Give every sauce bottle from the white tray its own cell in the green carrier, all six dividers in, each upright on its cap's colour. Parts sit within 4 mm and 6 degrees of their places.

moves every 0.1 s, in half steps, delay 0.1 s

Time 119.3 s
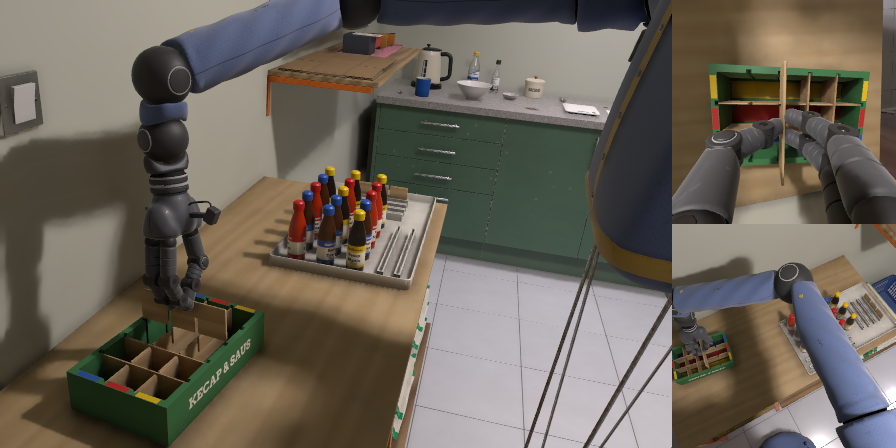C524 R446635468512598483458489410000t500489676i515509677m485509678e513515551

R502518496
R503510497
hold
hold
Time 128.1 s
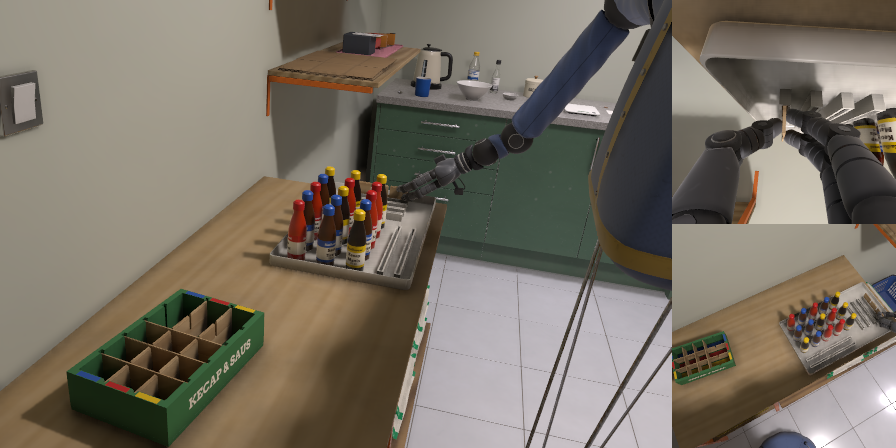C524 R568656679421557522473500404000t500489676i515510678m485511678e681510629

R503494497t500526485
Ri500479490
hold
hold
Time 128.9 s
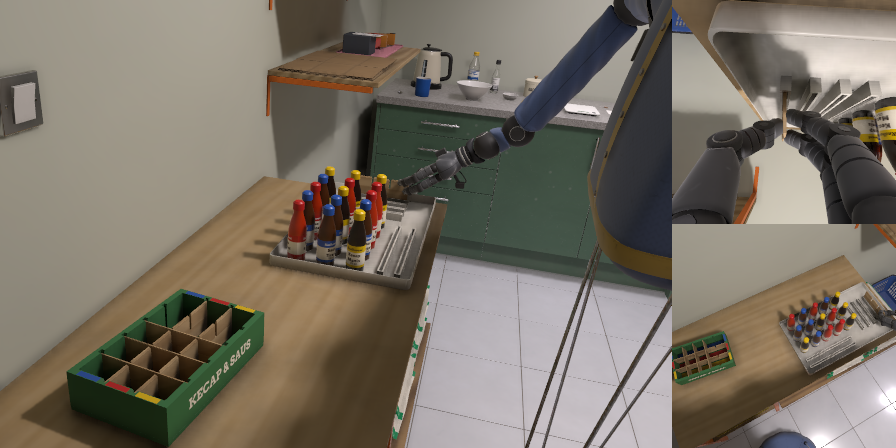C524 R568649679421557522473500404000t500490676i515510678m485510677e686507628

R492422471500500497500
R487422452500498494500
R482418434
R481416424499498496500
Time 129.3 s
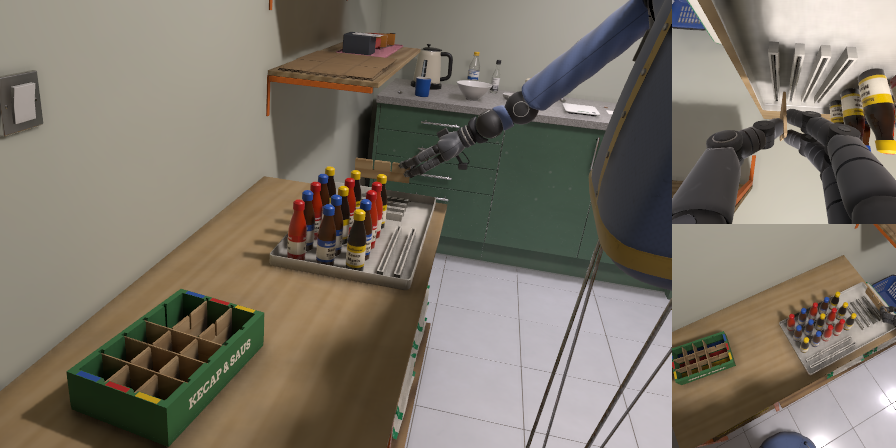C524 R566633672423559522473501404000t500490676i515510678m485510677e700501623

R481418419499498493500
R478422416499496493500
R474428412499496490500
R473434407499496487500
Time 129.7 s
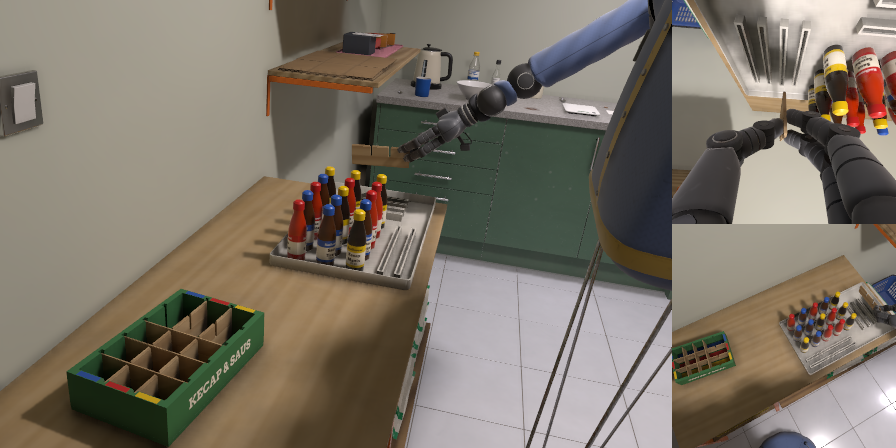C524 R561617654425563521474502403000t500490676i515510678m485510677e710496617

R469444403499494484500
R467454399498494483500
R463462394498494480500
R460468394498494477500
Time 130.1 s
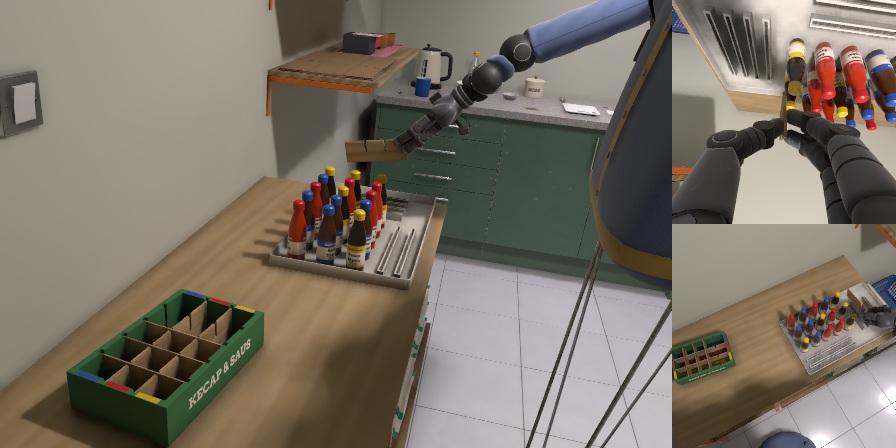C524 R555606634433572518478504403000t500490676i515510678m485510677e711494617

R459472393498492477500e435522534
R460474394496492476500e423532538
R462474393496494476500
R461472391498494474500
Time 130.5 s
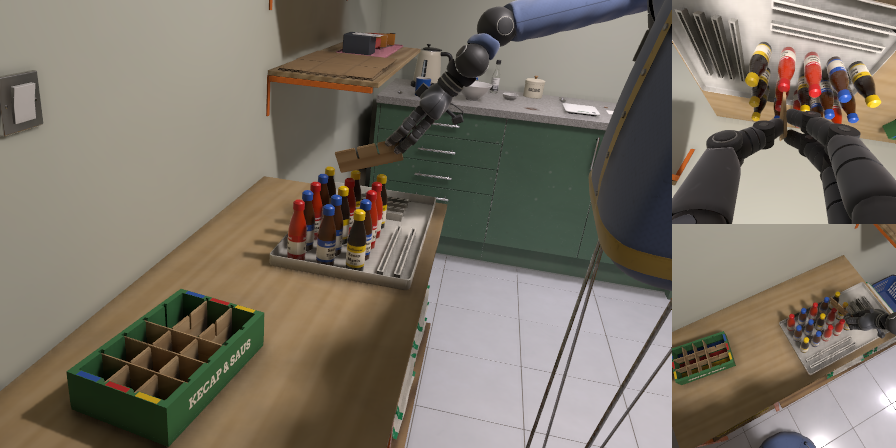C524 R547601611445582514484505401000t500490676i515510678m485510677e698498623

R462474393499494476500
R459474396499494476500
R460474397498494477500
R462474399498496477500
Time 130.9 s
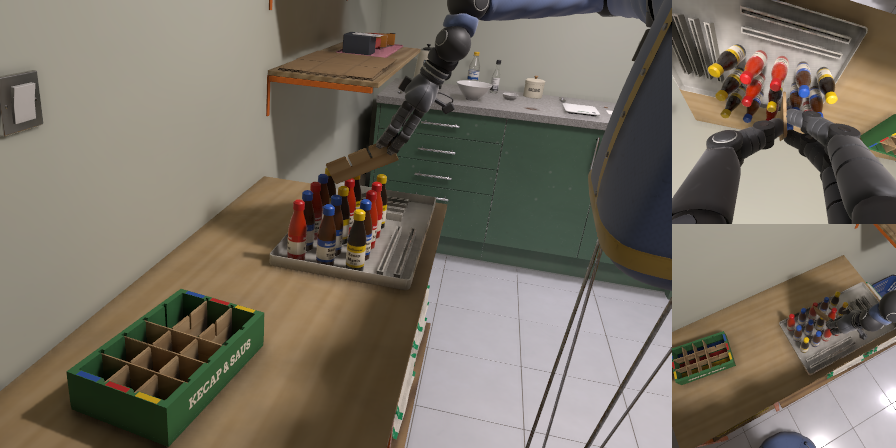C524 R539596589458590510490507401000t500490676i515510678m485510677e671504632

R467478404498496477500e343508511
R468480411499496479500e347494501
R468482417499496479500t500525486m500479490
R471490423498496480500e369466489
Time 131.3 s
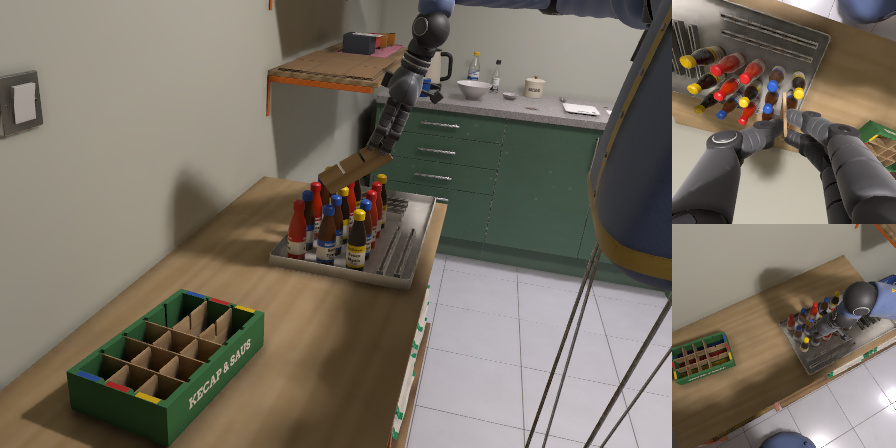C524 R532592571471595508494507400000t500490676i515510678m485510677e638506635

R472498433499496482500
R473498440499496482500
R473504437498496480500e396452475
R466514433498494477500e384458464
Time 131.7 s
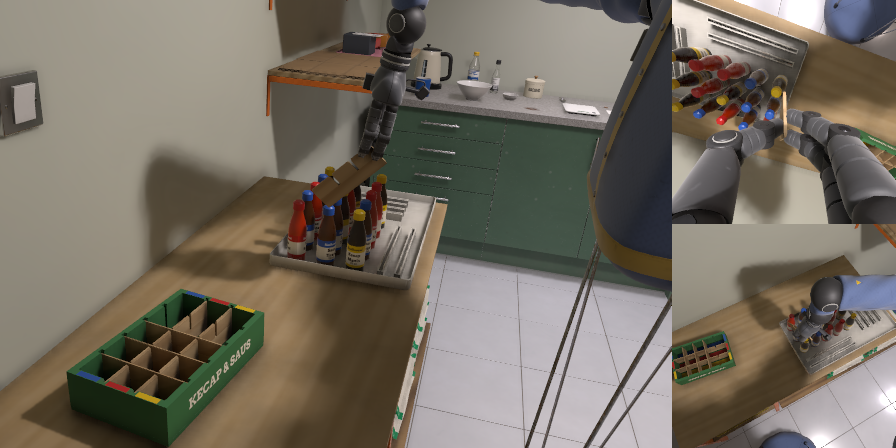C524 R526592557484599507498506400000t500490676i515510678m485510677e610498632

R460522425498492474500e368468451
R455532424499492470500e361482444
R452542427498492469500e363496431
R454548428497492467500e372504429
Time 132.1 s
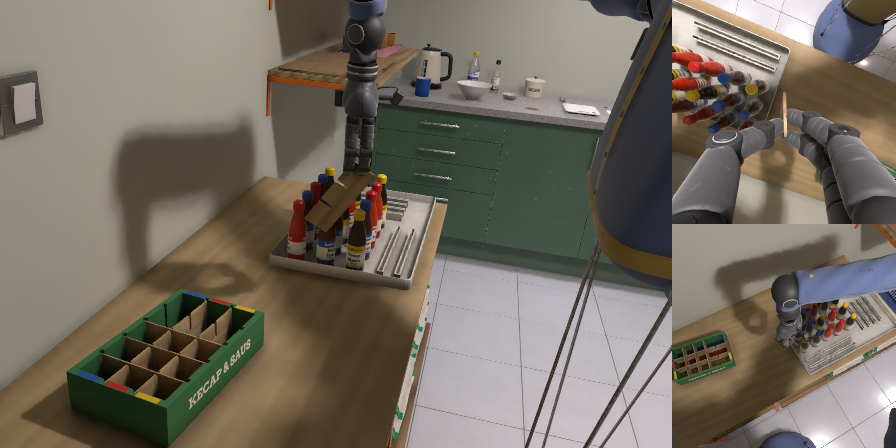C524 R517598542504600505505505400000t500490676i515510678m485510677e581490621

R455550432497490467500e375508417
R455548432498490469500e377508408
R455550432498492469500e382514402
R454546434498492472500e388508394
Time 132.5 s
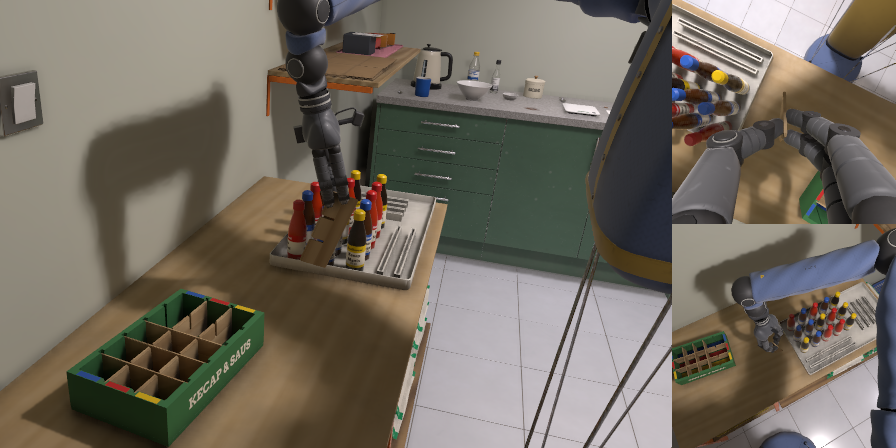C524 R507610528528596504513500401000t500490676i515510678m485510677e552491603

R459548437498492472500e397512391
R462544440499492473500e405514388
R463542444499492476500e413512382
R466538447499494479500e421502379
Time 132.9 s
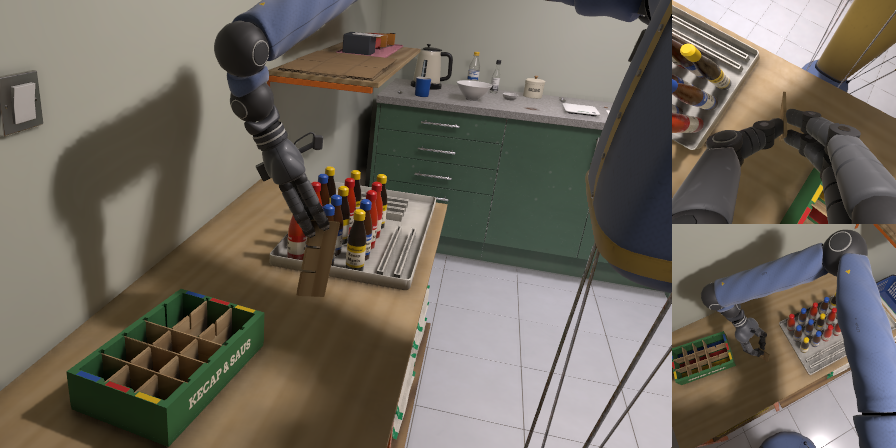C524 R498620516548587505518495402000t500490676i515510678m485510677e529493580

R472534455499496482500e432492382
R482518473500496489500e457492420
R495504489500498497500e484498468
hold
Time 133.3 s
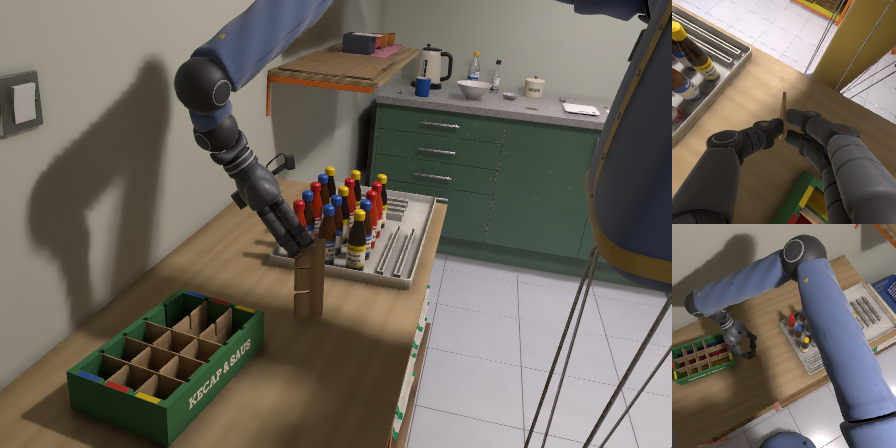C524 R493626508558581506521492402000t500490676i515510678m485510677e515492557

hold
hold
hold
hold
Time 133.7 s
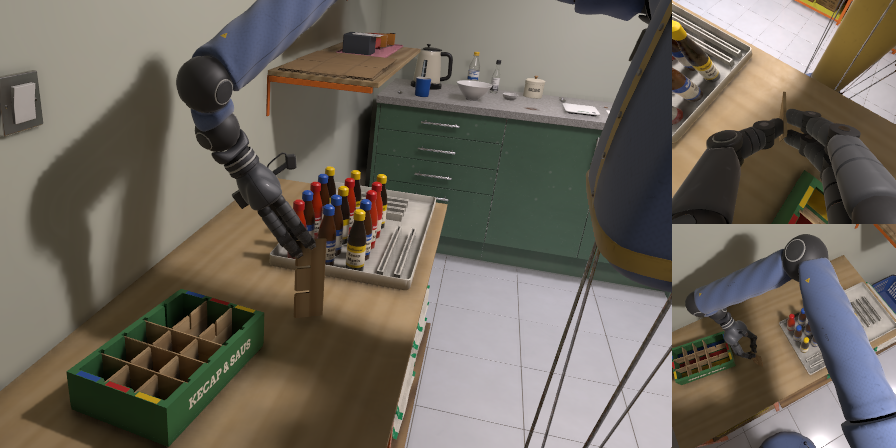C524 R493626509558581506521492402000t500490676i515510678m485510677e515492557

R500498494
hold
hold
hold
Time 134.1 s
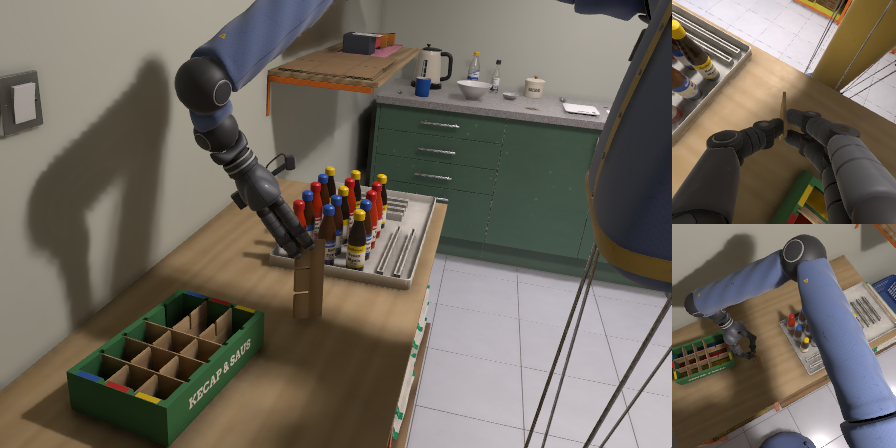C524 R493626508558581506521492402000t500490676i515510678m485510677e515492556

hold
R503500497
R503504497504502502500e495498489
R504506499507504502500e492492480
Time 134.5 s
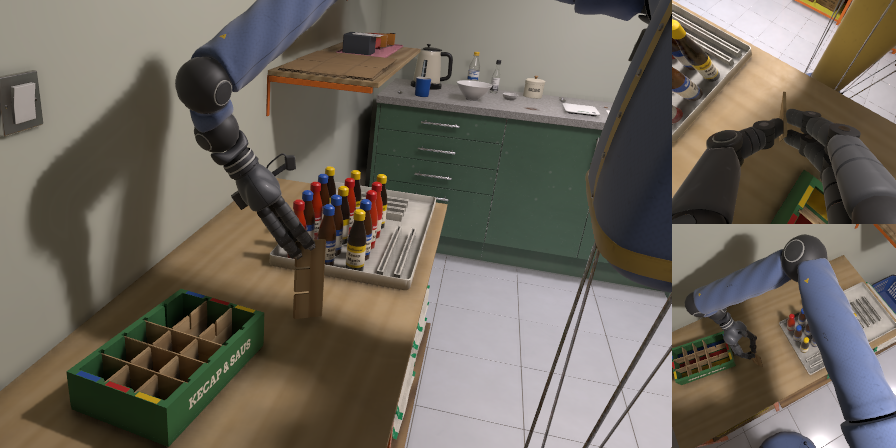C524 R493627509558581506521493402000t500490676i515510678m485510677e515492556

R503504497e492490480
R503504497e493490484
R503504497e493488484
R503506497e493494484
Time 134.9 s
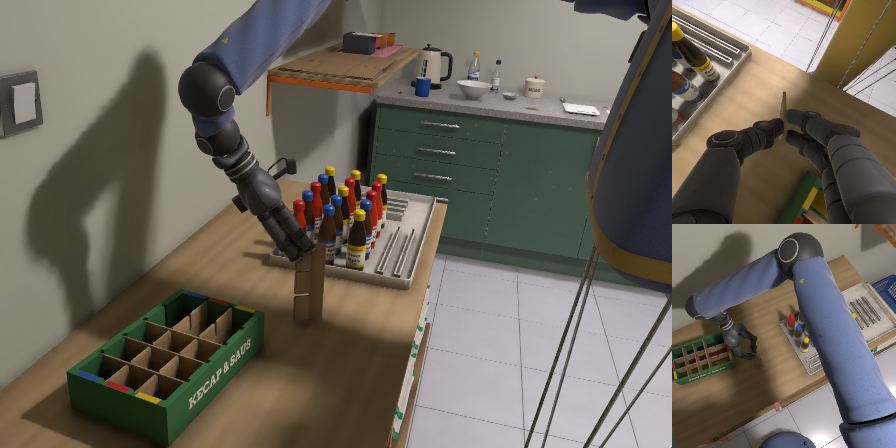C524 R494628509557582507519496402000t500490676i515510678m485510677e514489554

R501506499e492496480
R501504499e493498484
R500502497e496500490
R502504496t500525487m500478489
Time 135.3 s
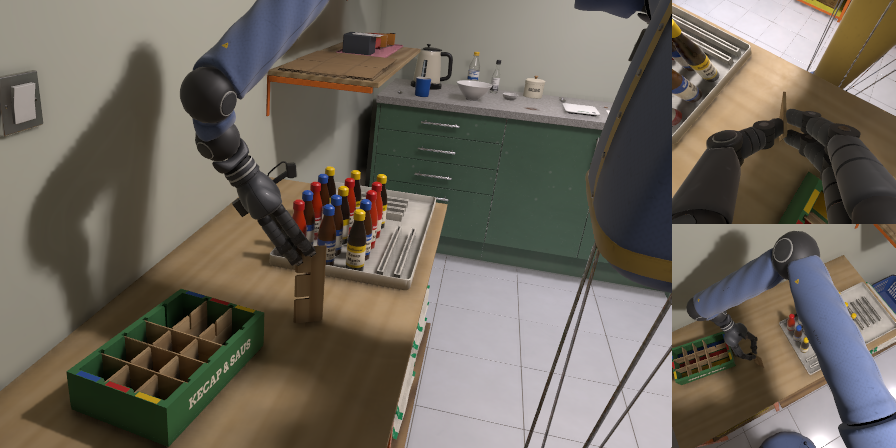C524 R494630509558581507519495402000t500490676i515510678m485510677e513487551

R503504497
R501498499
hold
hold
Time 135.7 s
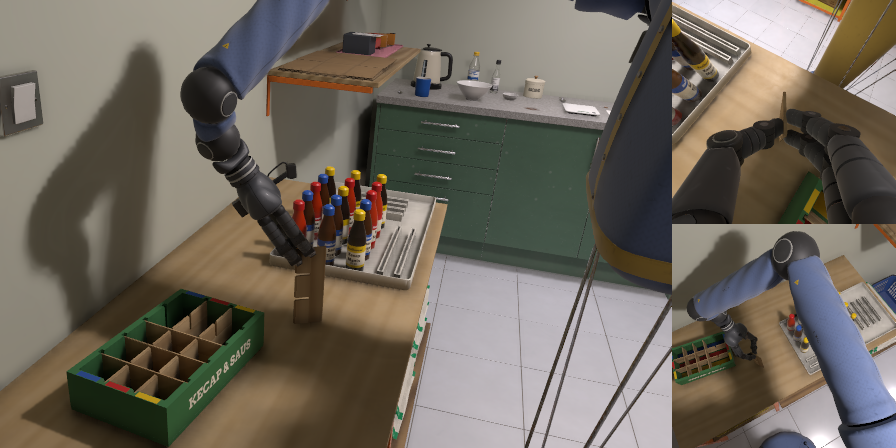C524 R493630509557582507519495402000t500490676i515510678m485510677e513487550

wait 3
Rt500513494i500489495m500489495
R503500497t500501500i500499500m500499500
R503502497t500499500i500501500m500501500
Rt500497500i500502500m500502500
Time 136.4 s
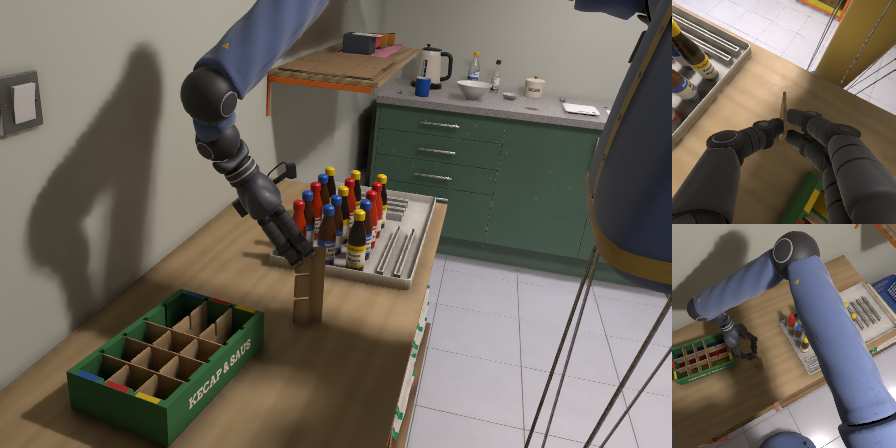C524 R494630509557582507519495402000t500489676i515511678m485511678e513487551

R504504499500500508500t500497499i500503499m500503499
R508504500495500518500t500497500i500504500m500504500
R511504503494500528500t500497500i500503500m500503500
R514506503492500535500t500497500i500502500
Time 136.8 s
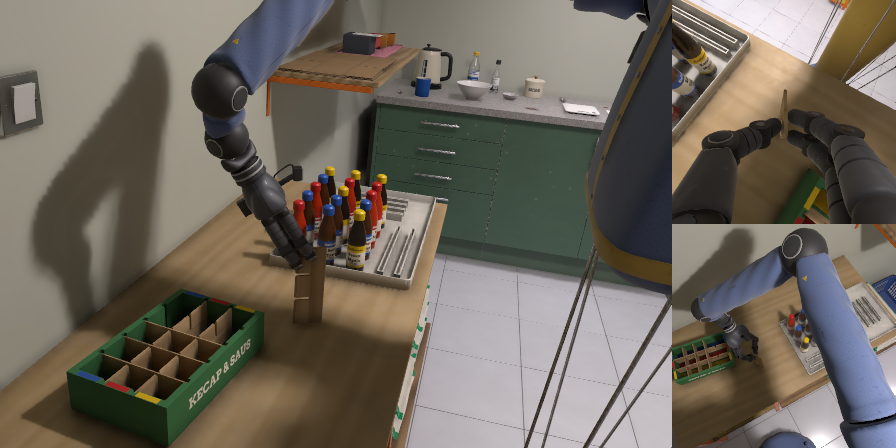C524 R494632509550586506520495402007t500485676i515514678m485515677e515486556

R513508499489500538500
R513508499489498538500t500498500i500501500e562526601
R511508500491498537500m500501501e567534602
R511510503491500537500e565524589
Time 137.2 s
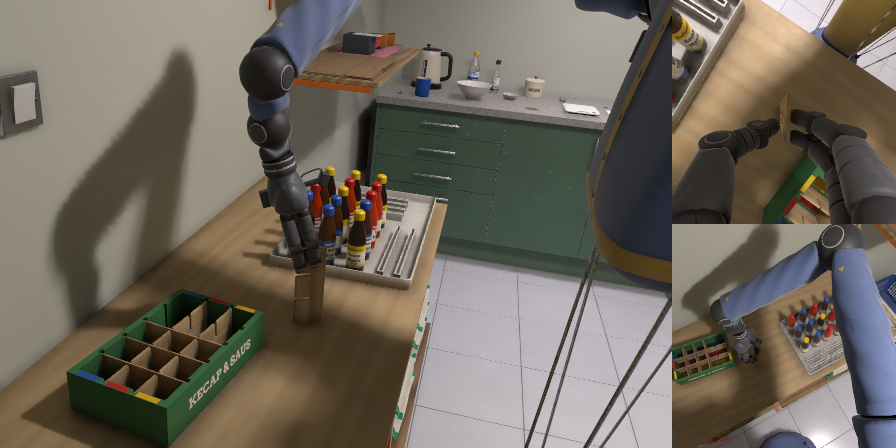C524 R496634509525597500522495403011t500483676i515516678m485516677e527486576

R511508500489500538500e566512581
R513508499489500538500
R514508500489500538500
R514512500489500538500
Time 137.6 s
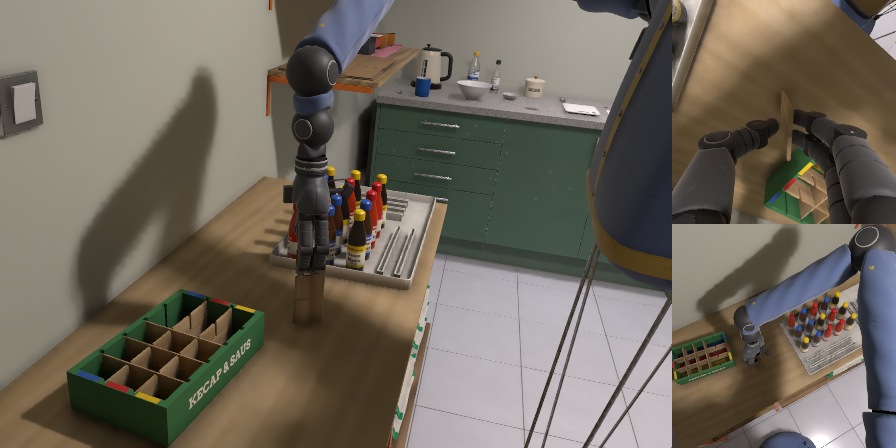C524 R497636510498600493523494403012t500482676i515516678m485517678e540490592

R513512502489500538500
R511512500490498539500
R513512499491498537500e598580575
R513510499491498537500e611590577
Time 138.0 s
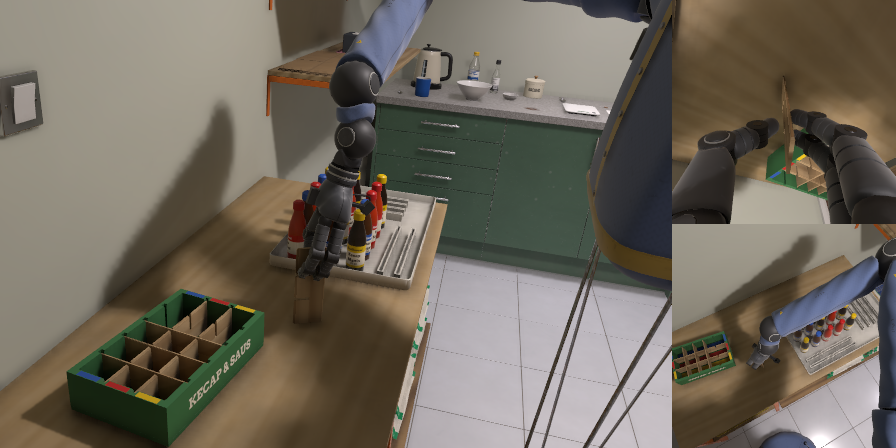C524 R499639510470595487525494403012t500482676i515516678m485517678e555498606

R514512500489500538500
R513512499489500538500
R511514500489498538500
R510514499491498537500
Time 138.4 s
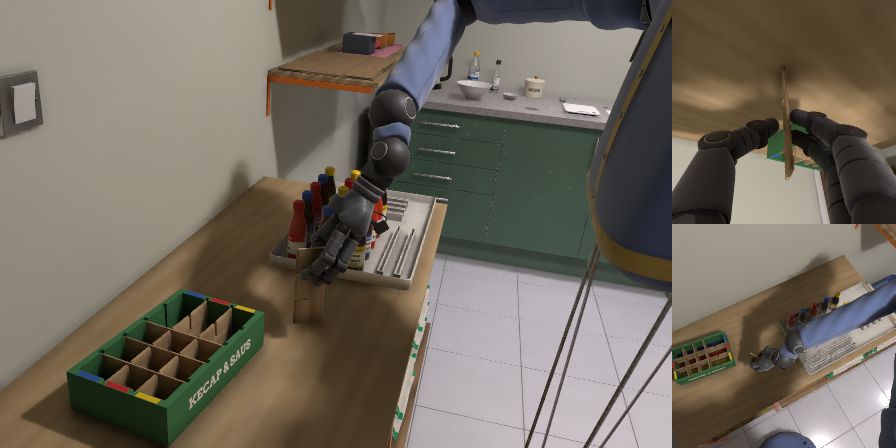C524 R501641510447583481526494404012t500482676i515516678m485517678e577515619

R511514500491498537500
R510514499489498538500
R511514500490498539500e582582508
R510516499489500541500
